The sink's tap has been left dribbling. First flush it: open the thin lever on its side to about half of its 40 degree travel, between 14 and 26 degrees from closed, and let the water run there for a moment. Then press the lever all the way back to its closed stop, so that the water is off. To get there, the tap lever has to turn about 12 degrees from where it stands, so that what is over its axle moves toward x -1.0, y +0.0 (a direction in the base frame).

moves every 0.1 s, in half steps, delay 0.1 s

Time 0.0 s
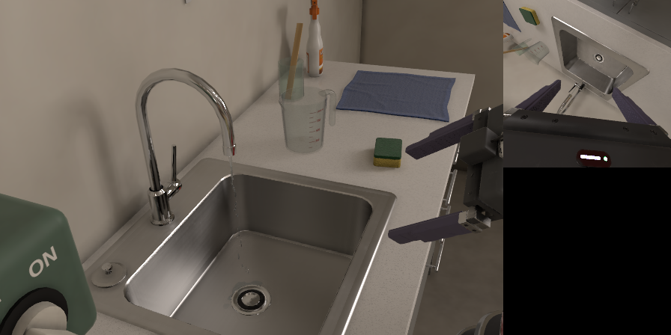C532 R547605396447565554467543416128

R500498500
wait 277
R494500508497506503495
R488504517492512503490
R480508526487518505500
R474510535484522506485
R471512542481528509500
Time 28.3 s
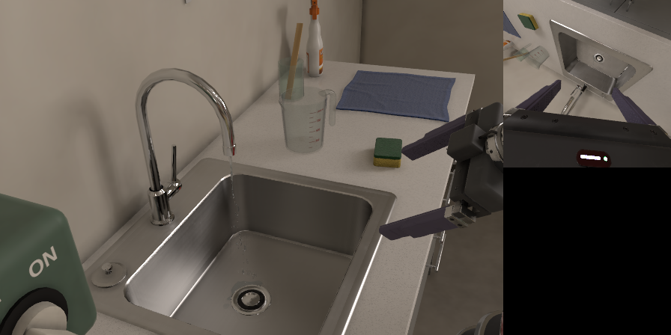C532 R545606399449567555460538417122

R471514548478530510495
R469514552478530510500
R467512556479532508495
R467510556479532508500
R467510556478532510495
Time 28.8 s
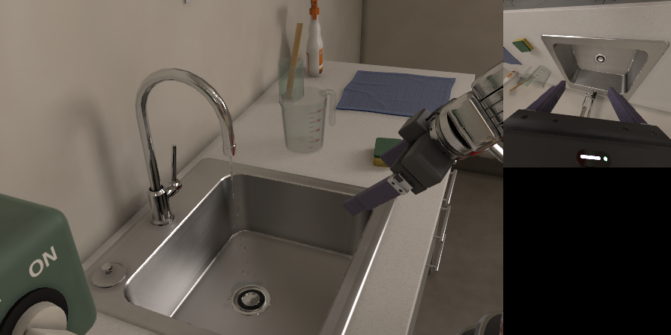C532 R537610412459574554437519425103

R468510558478530510500
R468512558478530510496
R469510561480530511500
R469508561480532511495
R467508562478532510500
